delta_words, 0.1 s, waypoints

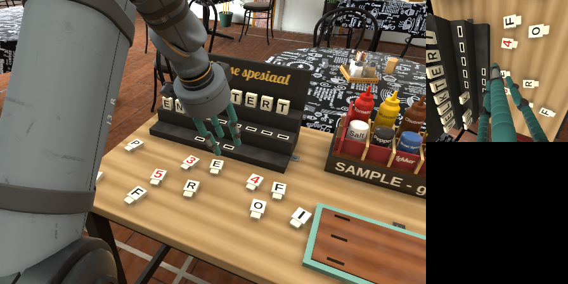R 30 411 578, 28 92 29, 34 18 -92, 44. Base. Camera 511, 0 58 81, 100 -1 0

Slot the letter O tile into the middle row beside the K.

R right 39 down 16 near 63 tipnear 14 ccw 4 tipleft 12 B500500500
